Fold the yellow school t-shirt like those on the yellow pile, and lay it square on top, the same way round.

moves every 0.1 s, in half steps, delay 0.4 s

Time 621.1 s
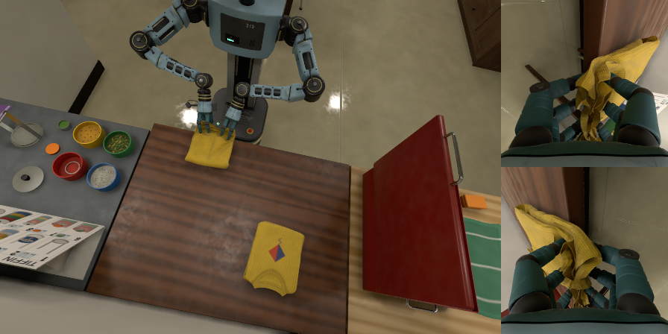C567 R475750399504568427513573568010t518473629i519499619m481502621r481481627e405704473 L499750394469568433487428432011t518529629i519501619m481496622r481518627e591700426

R499506498t500504501i500506504m500504503r500505500 L500506498t500495501i500493504m500498502r500496500
Rt500503501i500505503m500504502r500503500 L501506496504500499500t500496500i500494502m500497501r500498500
R500504498t500502501i500505502m500503502r500501500 L501504496t500497500i500495502m500497501r500499500
Rr500501500 L499504496m500498501r500500501
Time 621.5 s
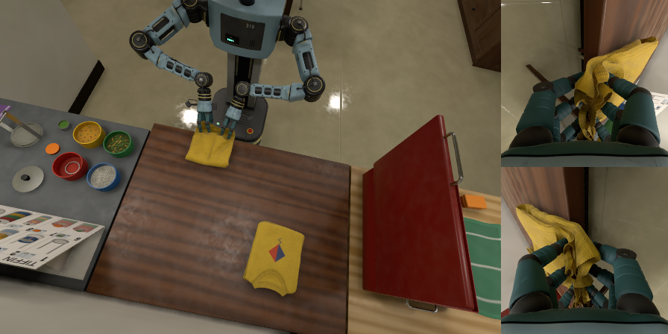C567 R475750400504568427513572568014t518474629i519504626m481506626r481483629e405704473 L499750395469568434487428432015t518528630i519496626m481493627r481516629e591700426

Ri500503501m500502501r500500501 Li500497502m500498502r500501501
Rt500501500i500503501 Lt501499500i500497501m500498501
Rm500502501r500499501 Lr500502501
R499506496
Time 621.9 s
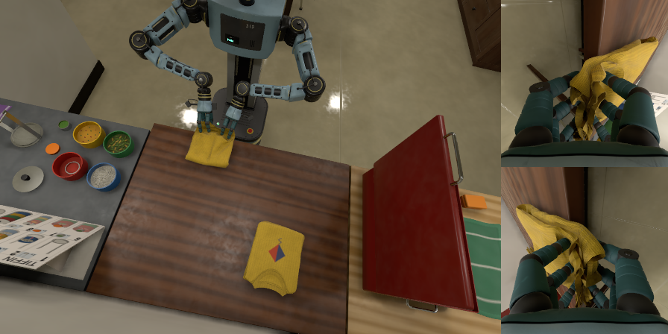C567 R475750400504569428513571569020t518474631i519510629m481511629r481483630e405703473 L500750395469569434486429431022t518527630i519489629m481489629r481516629e591700426

Lt500499501
Li500499501m500499501
Lr500502501
Lm500499500
hold
Rt500501500i500501500
hold
hold
Rm500501500
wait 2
Rr500499500
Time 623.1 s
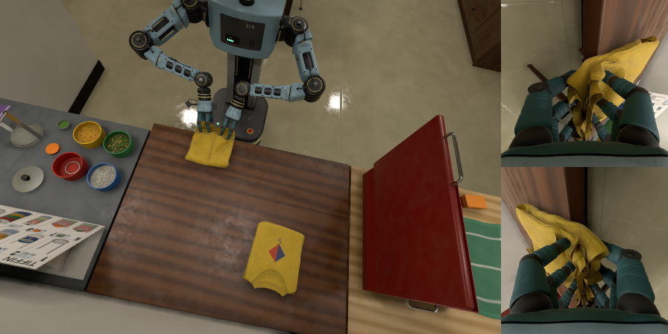C567 R475750400504569428514571569025t518474631i519514630m481515631r481483630e405703473 L499750395469569435486429431027t519528631i519485631m481485631r481518630e591699426

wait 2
R499502496t500503500i500497500m500496499r500502500 L501502496t500496499i500503498m500504499r500498499
R499500496t500511498i500486495m500485494r500514496 L501500496t500488497i500515493m500515494r500486495
R499498494t500520493i500473486m500473485r500527487 L501498494t500479493i500527485m500528485r500474487
R499498494t500526489i500468478m500467478r500534479 L501496496t500473489i500532479m500533478r500467480
R499498496t500524490i500475483m500470480r500534479 L500498498i500524484m500530480r500468481
R499498496i500479486 L500498498i500520487r500468481
R499498496 L501498496t500478491m500530480
R499496496502500500500 L501496496
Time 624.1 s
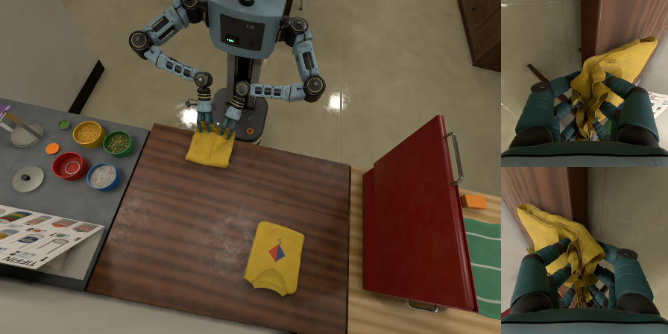C567 R475749399504569428514571569008t518479630i519503627m481508628r481486630e405703473 L499749394469569435486429431010t519523630i519496626m481492628r481513629e591699426

R499494496 L501496496
R499494496502500500500 L501494496t500478491r500467480
L500496498502500500500e499490498
Li500520486
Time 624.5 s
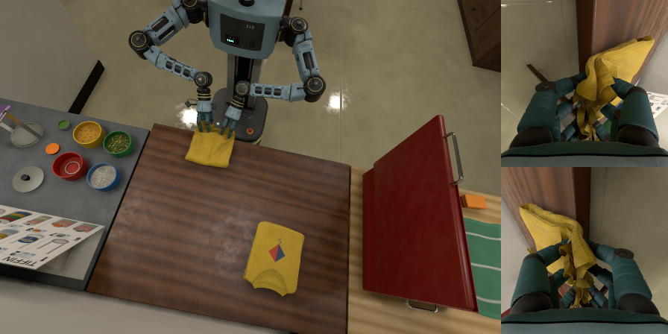C567 R475748398504569428514571569003t518481629i519500625m481507628r481487629e405702473 L499748394469569435486429431003t519520629i519501624m481493628r481513629e591699426

Lm500530479
hold
Rm500470480
hold
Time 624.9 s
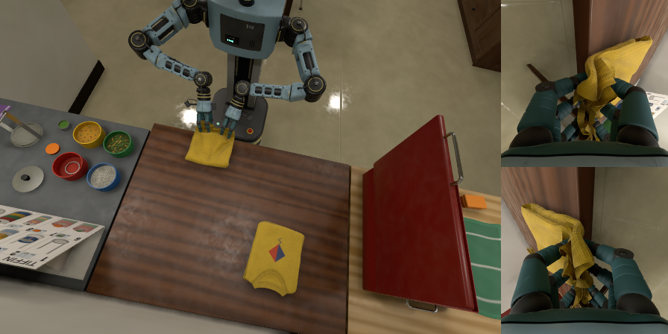C567 R475747398504570429513570570002t518481629i519500625m481507628r481487629e405702472 L499747393469570435486429430002t519520629i519501624m481493628r481513629e591698426

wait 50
R500488500502500500500 L502490499502500499500
R500478500 L502478499
R500468498504500499500i500479485 L502468499504500499500
R500464500 L500464498504500499500
R500460500504500499500 L500462500
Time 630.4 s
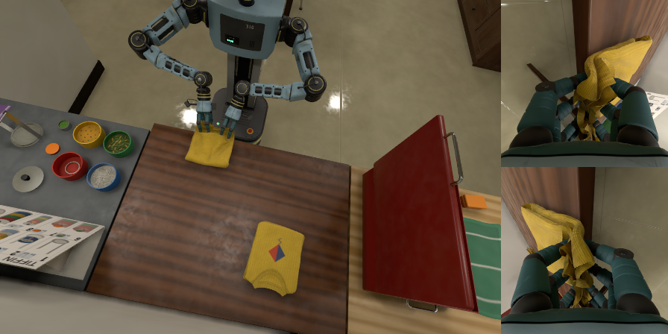C567 R475747398504570429513570570002t518481629i519500625m481506628r481487630e405702472 L499747393469570435486430430002t519519629i519501624m481493628r481513629e591697426

R500460500r500534478 L500462500504500499500t500479491m500531479
R500460500504500499500 L500462500
R500462498504500499500 L500462498504500499500
R500458498509500498500 L500458498509500498500i500521486r500466479
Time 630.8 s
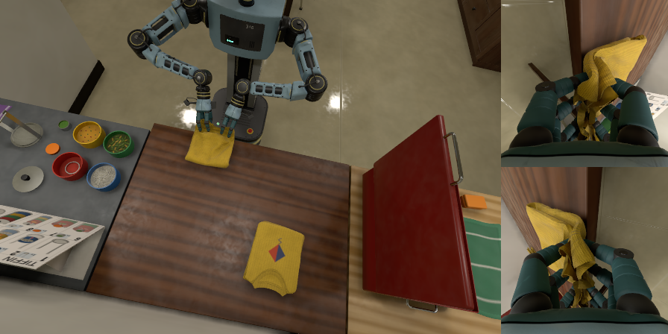C567 R474743397504572430514569571002t518481629i519500625m481506628r481487630e405700472 L499743393470571437486431429002t519519629i519501624m481493628r481513629e592695425

R499456496513500499500 L499454496513500497500t500478490
R499452494515500497500 L499450494515500495500
R500450492517500498500 L499450494517500496500
R500450492517500498500 L500450492517500496500
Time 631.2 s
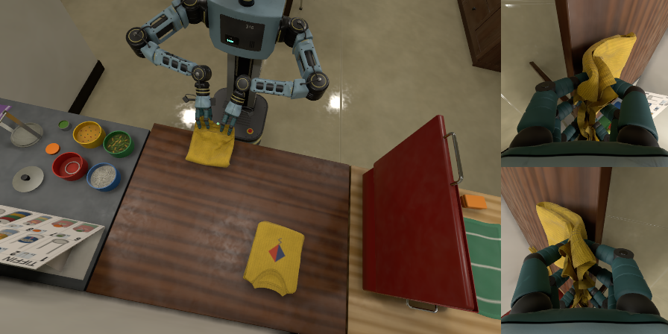C567 R474737397505573432514567573002t518481629i519500625m481506628r481487630e405697471 L499737393470573439486433427002t519519629i519501624m481493629r481513629e592692425

R499450494519500496500i500478485 L500452492519500496500
R497450493519500496500 L498450491519500498500e487470495
R499450494519500496500t500522490 L497450493519500498500
R501450494519500496500 L499450496519500496500
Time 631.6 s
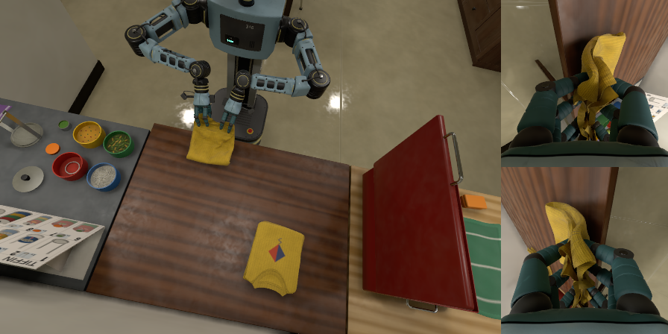C567 R474730396506578438515561578002t518481629i519500625m481507628r481487630e405693469 L499730391472578444485439422002t519519629i519501624m481493629r481513629e591688424

R501450496519500496500 L501450496519500496500m500532478
R501450496519500496500 L500450498519500496500
R500450498519500496500m500469479 L502450499519500496500i500522485
R502450499521500497500 L502452499521500497500
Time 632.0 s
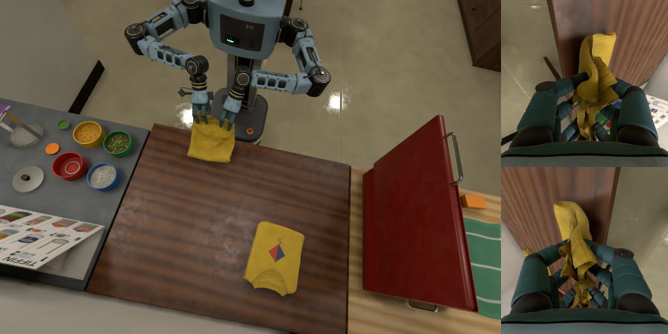C567 R474722395507584446516552584002t518482629i519500625m481507628r481487630e407689466 L499723390473584453484448416002t519519629i519500625m481493629r481513629e589684424

R502452500521500497500r500534478 L502452499522500495500
R502452499521500497500 L502452499522500495500m500532477
R502452499521500497500m500469478 L502450499522500495500
R507450504519500496500i500477484 L505450503519500496500
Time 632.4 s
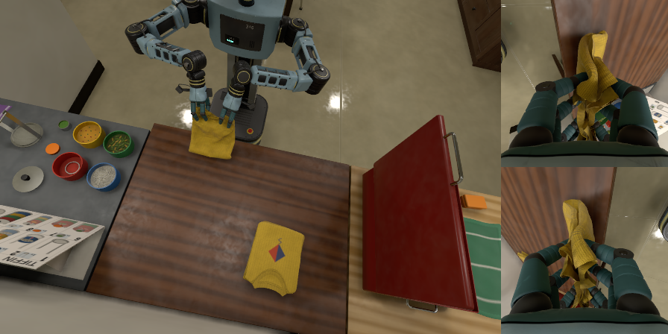C567 R474715394509589456518542589002t518482629i519500625m481507629r481487630e410685463 L499715389475589462483458411002t519519629i519500625m481492629r481513629e586680423

R511454507517500496500 L509452506517502496500
R508466508 L508466508513502499500
R507480506506500499500
hold
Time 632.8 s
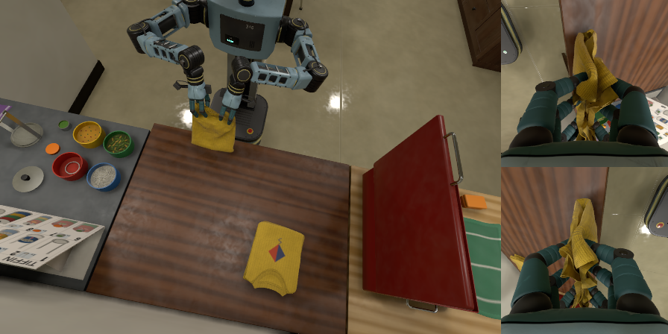C567 R474707394511594467518531593002t518482629i519501626m481507629r481487630e414681460 L499707389478594474482470406002t519518629i519500625m481492629r481512629e582676423

L501498502
hold
hold
hold
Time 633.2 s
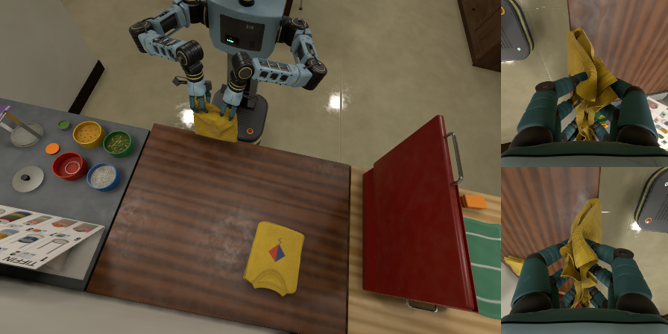C567 R476701395513596474519523595002t518482629i519501626m481507629r481487629e417678458 L500701390478596482481478404002t519518629i519500625m481492629r481512629e580674423

hold
R505484505506502499500 L505484503507500497500
R510470509513502497500 L511470507511500496500
R514458511517502496500 L514456509515502495500
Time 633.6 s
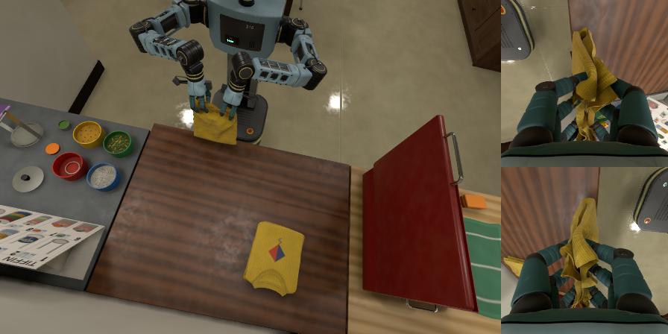C567 R476701395513596475519523596002t518482629i519501626m481507629r481487629e418677458 L500701390478596482481478404002t519518629i519500625m481492629r481512629e581674423

R517456514517502496500e530470486 L518454512517502496500
R526460522515504497500 L526460520515504497500
R536468531511504498500i500476483 L535468527513504497500
R544474539509506498500e518474494 L544476533509506498500e533486508
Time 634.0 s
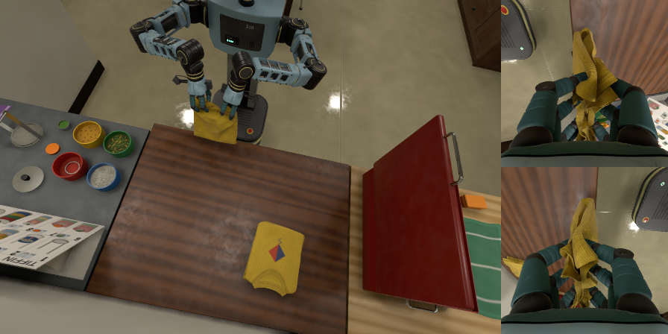C567 R476699395513597477520520596002t518482629i519501626m481507629r481487629e419676457 L501700390479597484481480404002t519518629i519500625m481492630r481512629e580673423

R548478542506506499500e515470497 L547478536509506498500e542478512
R547478544506506499500e517470498 L547480537507506497500e544478512
R547480544509506498500e519478496 L547480537509506498500e542478514
R546480541509506498500e522482495 L547480537509506498500e542478516
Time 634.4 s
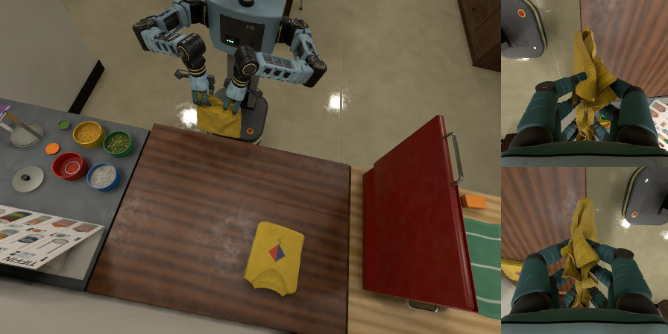C567 R480693398515598486522511597002t518482629i519501626m481507629r481488629e423672455 L504693393481598493479489403002t519518629i519500625m481492630r481512629e580670423

R546482541509506498500e521476497 L545480537509506498500
R546484539507506497500e518472500 L545484535507506497500i500523484
R546490539e516476500 L545488535505506497500
R547494537502504499500e519484496 L546492533504506499500
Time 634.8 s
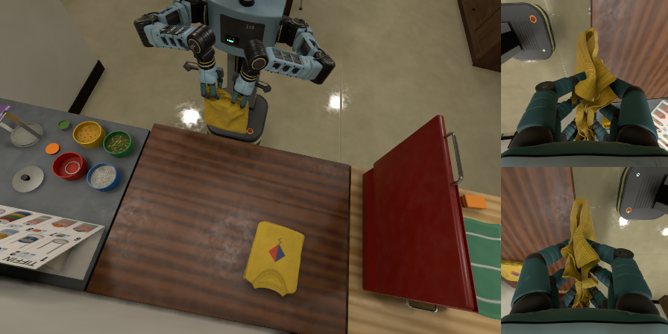C567 R488690405515598489525507597002t518482629i519501626m481507629r481488629e425668455 L512690398481598497476493403002t519518629i519500625m481492630r481512629e587667425

R545496537502506499500e520488494 L544496531502506499500
R545496535 L544498531502506499500e541498518
R545496535502506499500 L544496531502506499500e542492522
R545496537 L544496533502506499500e544492524
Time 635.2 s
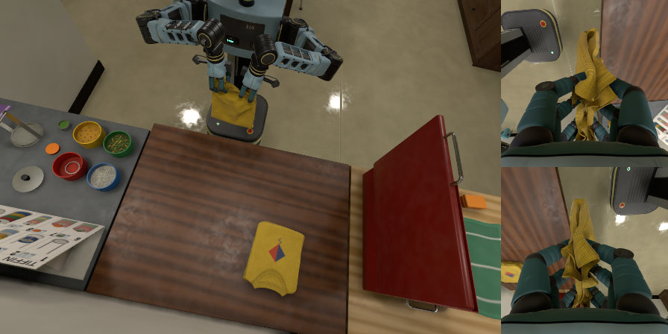C567 R495687411516598492528503596002t518482629i519501626m481507629r481488629e429664455 L519687404482598501472496404002t519518629i519500625m481492630r481512629e594665428

R545496537502506499500 L544496533504506499500e540496524
R545496537 L544496533e538502521
R545496535502506499500 L544496531504506499500
R545496535 L544496531502506499500
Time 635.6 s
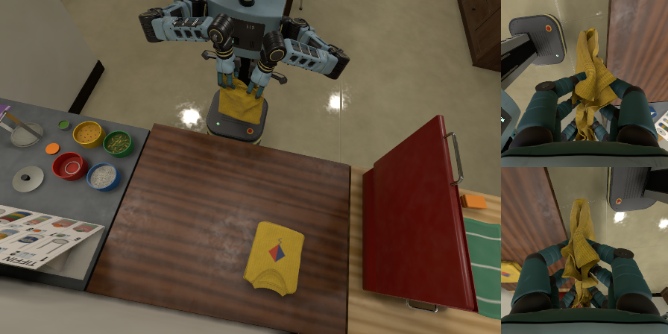C567 R503687416516598493531502595002t518482629i519501626m481507629r481488629e432662454 L526687409483598503469497405002t519518629i519500625m481492630r481512629e601665431

R543496535502506499500 L542496530502506499500
R531498528 L530496523
hold
hold
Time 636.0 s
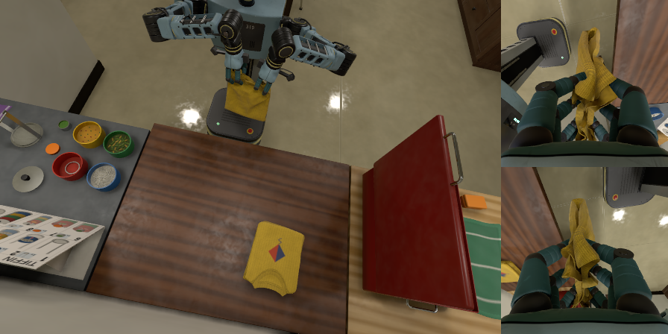C567 R510686422516598493534501594002t518482629i519501626m481507629r481488629e436660453 L534687413483598505467499406002t519518629i519500625m481492630r481512629e608665435

hold
R498498501
hold
hold
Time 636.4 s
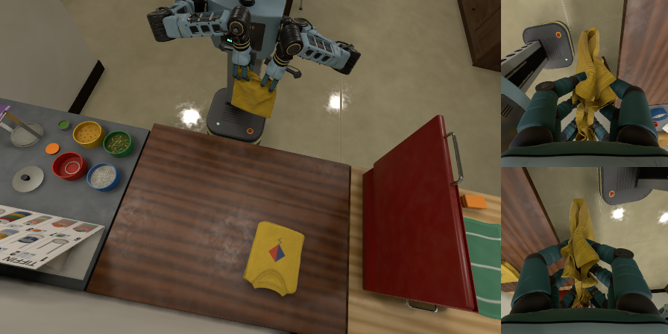C567 R516686426516599494536500593002t518482629i519501626m481507629r481488629e439659452 L540686417483598506465500406002t519518629i519500625m481492630r481512629e612666437

hold
R497498503 L497498503
hold
hold
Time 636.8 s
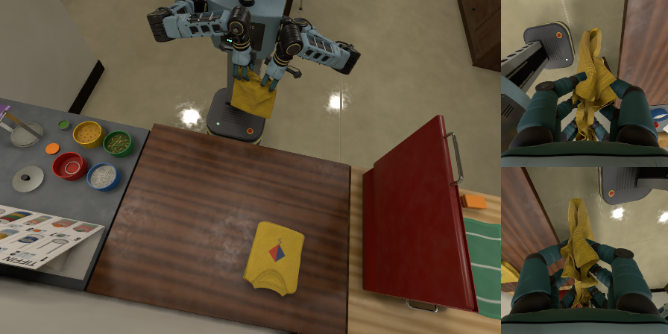C567 R516686426516598494536500593002t518482629i519501626m481507629r481488629e439659452 L539686417484598506465500406002t519518629i519500625m481492630r481512629e612666437

hold
L499498504
hold
R498498500 L498498501
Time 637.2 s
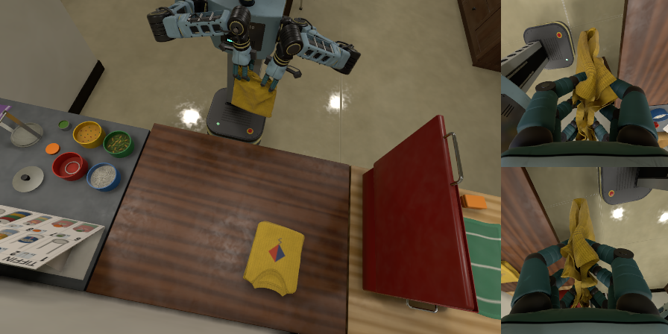C567 R516686426516598494536500593002t518482629i519501626m481507629r481488629e439659452 L539686417484598506465500406002t519518629i519500625m481492630r481512629e612666437

R495500487 L495500487
R492500472 L492500472
R489502458 L489502457
R488502452 L488502452
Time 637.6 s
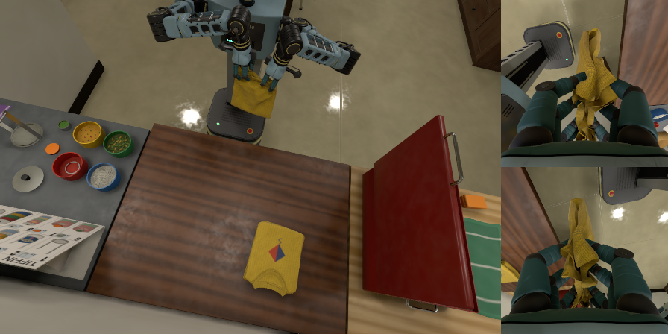C567 R516686426516598494536500593002t518482629i519501626m481507629r481488629e439659452 L539686417484598506465500406002t519518629i519500625m481492630r481512629e612666437

R488502452 L489502450
R488502452 L488502452
R488502452 L488502452498502500500r500467479
R488502452 L488502452e476488490
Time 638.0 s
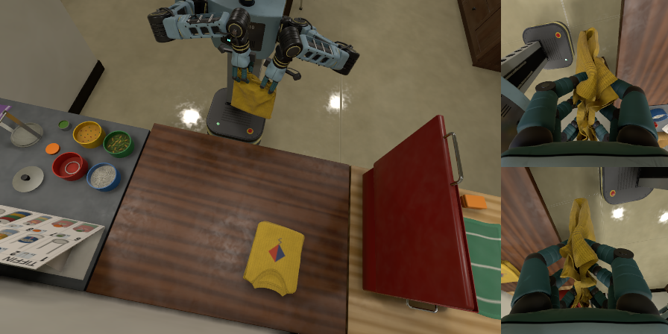C567 R515686422516598494536500593002t518482629i519501626m481507629r481488629e440659452 L539686414484598507465500407002t519518629i519500625m481492630r481512629e611666436

R488502452e517498498 L488502452e475482492
R488502454 L490500455e475482492
R491500467 L493500468e481490494
hold
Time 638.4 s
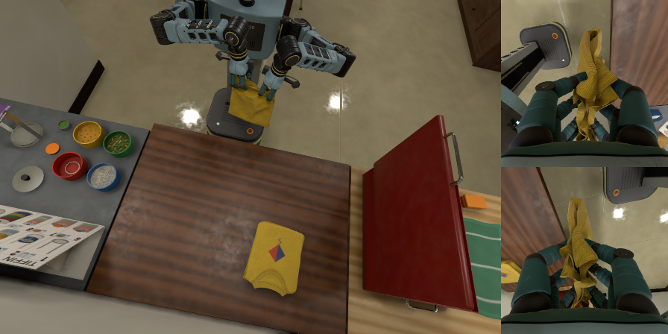C567 R514687414516598494536500593002t518482629i519501626m481507629r481488629e442661451 L537687405484598507464501407002t519518629i519500625m481492630r481512629e607666433

hold
hold
hold
hold
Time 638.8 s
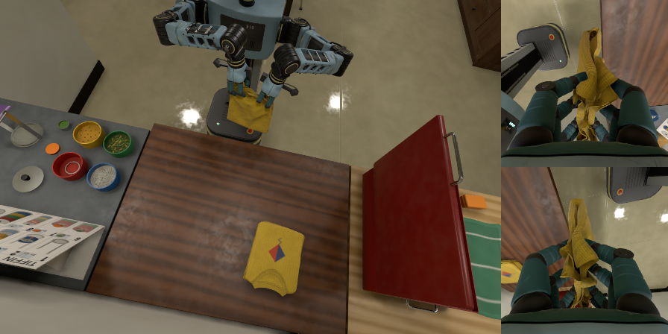C567 R512687406516598494536499593002t518482629i519501626m481507629r481488629e444660450 L535687397484598507464501407002t519518629i519500625m481492630r481512629e603663432

hold
hold
B503501500
B509503501
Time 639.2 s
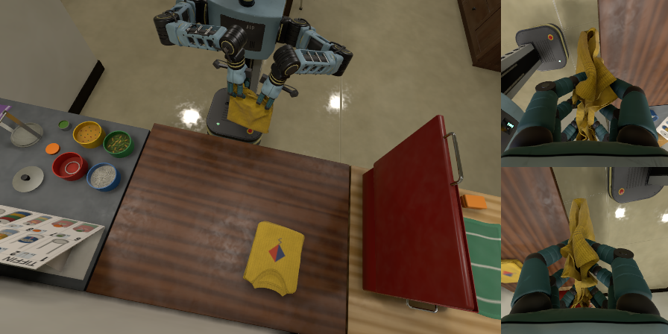C567 R512687405516598494536500593002t518482629i519501626m481507629r481488629e445660450 L535687397484598506464500407002t519518629i519500625m481492630r481512629e603663432

B516505502
B523507503
B529509504
B535511505
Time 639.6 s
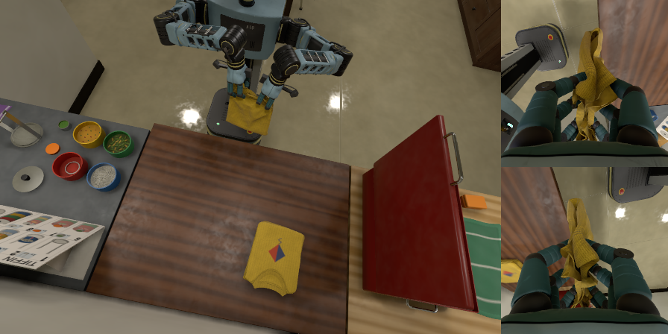C567 R512687405516598494536500593002t518482629i519501626m481507629r481488629e445660450 L535687397484598506464500407002t519518629i519500625m481492630r481512629e603663432

B540513506
B545514506
B549516507
B553517507
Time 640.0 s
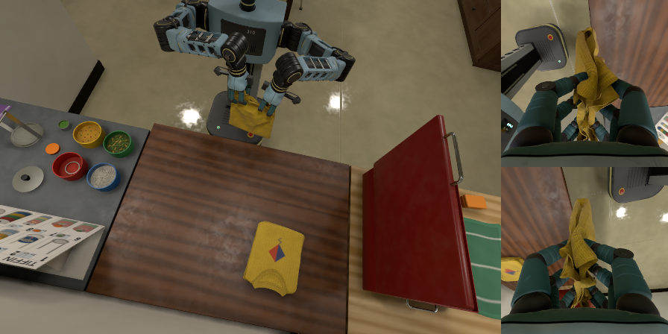C567 R514687396516598494535500594002t518482629i519501626m481507629r481488629e446660440 L537687387484598506465500406002t519518629i519500625m481492630r481512629e604663423

B556518507
B558518508
B560519508
B561520508
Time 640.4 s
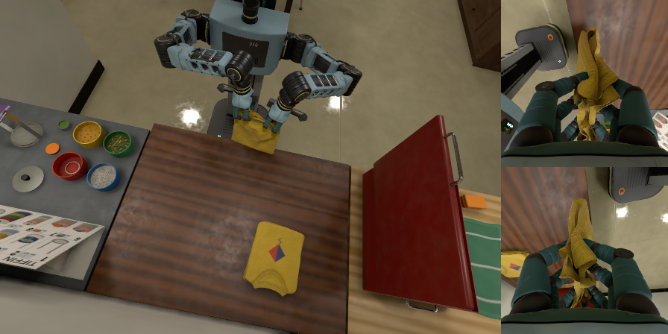C567 R518687377517598494534500594002t518482629i519501626m481507629r481488629e450660420 L542687369484598506466500406002t519518629i519500625m481492630r481512629e608663406

B561520508
B560519509
B558519508
B556518507
